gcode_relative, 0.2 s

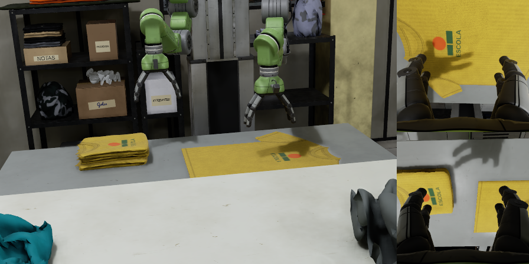R 343 -304 199, 0 0 -100, 0 100 0, 126, tips 18 -74 147, 18 74 147, -18 74 147, -18 -74 147. L 527 47 130, 0 0 -100, 0 -100 0, 126, tips 18 74 147, 18 -74 147, -18 -74 147, -18 74 147. Base. Camera 2211 -393 628, -95 11 -29, 13 99 -5

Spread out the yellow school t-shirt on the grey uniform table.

T1 G91 G1 X0.6 Y0.3 Z-0.7 A0.0 B0.1 C0.5 S126.1
T1 M100 (thumb) 0.0 2.5 0.0
T1 M100 (index) 0.0 -2.5 0.0
T1 M100 (middle) 0.0 -2.5 0.0
T1 M100 (ring) 0.0 2.5 0.0
T2 G91 G1 X-0.8 Y0.8 Z-0.6 A0.0 B0.1 C0.5 S126.1
T2 M100 (thumb) 0.0 -2.5 0.0
T2 M100 (index) 0.0 2.5 0.0
T2 M100 (middle) 0.0 2.5 0.0
T2 M100 (ring) 0.0 -2.5 0.0
